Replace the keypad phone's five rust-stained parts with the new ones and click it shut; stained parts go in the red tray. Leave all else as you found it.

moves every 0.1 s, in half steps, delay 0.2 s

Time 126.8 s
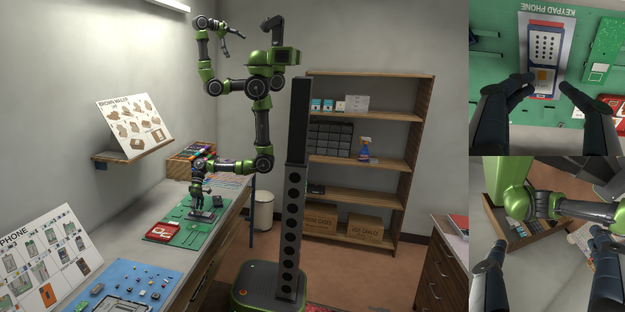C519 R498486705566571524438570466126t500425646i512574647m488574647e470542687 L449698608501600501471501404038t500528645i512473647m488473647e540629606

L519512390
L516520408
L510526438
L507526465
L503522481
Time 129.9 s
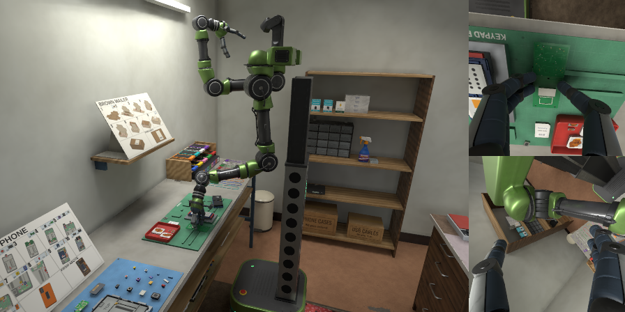C519 R498486705566571524438570466126t500425646i512574647m488574647e470542687 L453706583500600500471500404033t500525645i512475647m488474647e542628611

Lt500493497i500508498m500507498
Lt500489496i500512497m500511497
Lt500488496m500511497
hold
L502500498
L502498498
L502492498
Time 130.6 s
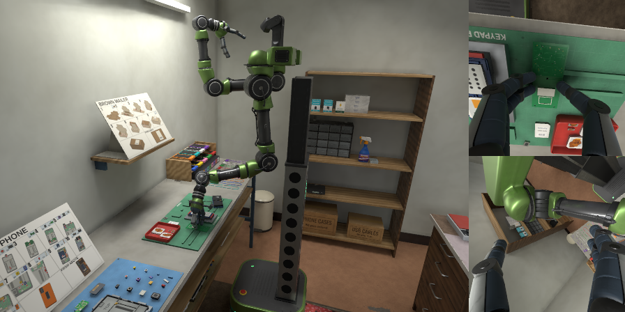C519 R498486704566571524438570466126t500425646i512574647m488574647e470543687 L453706583500600500471500404032t500524645i512475647m488475647e542628611

L502488498
L501486496
L501488496
L501492496
L502496498
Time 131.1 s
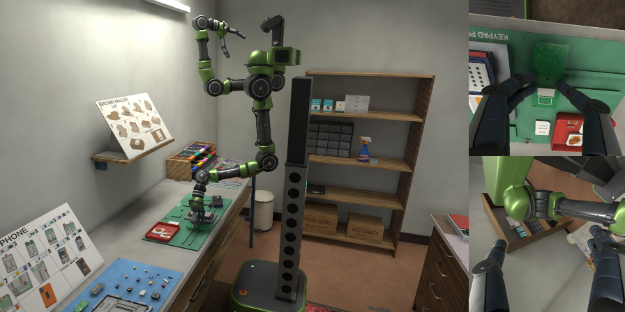C519 R498486704566571524438570466126t500425646i512574647m488574647e470542687 L453704583500600500471500404032t500524645i512475647m488475647e543628611

hold
L502500498
hold
hold
L503496506
L503490518
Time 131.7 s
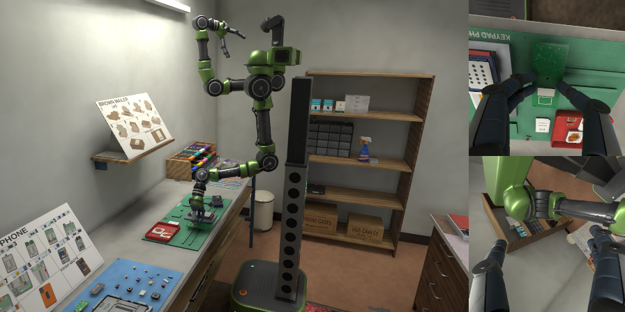C519 R498486704566571524438570466126t500425646i512574647m488574647e470542687 L453703583500600500471500404032t500524645i512475647m488475647e543628611

L505482542
L506478564
L507478586
L508482600502500498500
L508490600
